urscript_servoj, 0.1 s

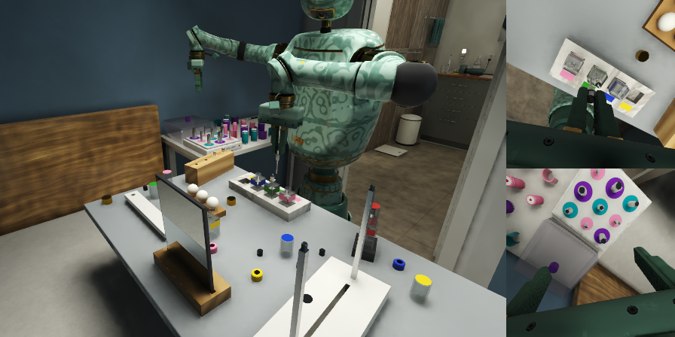R joints 118 88 -97 111 142 -128 94, 377 -465 1055, -1 1 -100, 42 91 0, 110. L joints 98 56 -89 125 126 -110 -46, 404 228 989, 1 0 -100, 51 -86 1, 11. Torso joints 313. Base. Camera 854 868 1275, -46 -79 -41, -87 49 2
servoj([2.0524, 1.5363, -1.6860, 1.9405, 2.4701, -2.2324, 1.6464]) # right
rq_move(0) # right
servoj([1.7172, 0.9837, -1.5602, 2.1743, 2.1921, -1.9155, -0.8027]) # left
rq_move(230) # left
set_torso([0.313])
set_base([0.000, 0.000, 0.0000])

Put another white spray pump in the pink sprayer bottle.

servoj([2.0516, 1.5351, -1.6867, 1.9384, 2.4684, -2.2316, 1.6447]) # right
servoj([1.6788, 1.0917, -1.5571, 2.2274, 2.1583, -1.9048, -0.8625]) # left
rq_move(255) # left
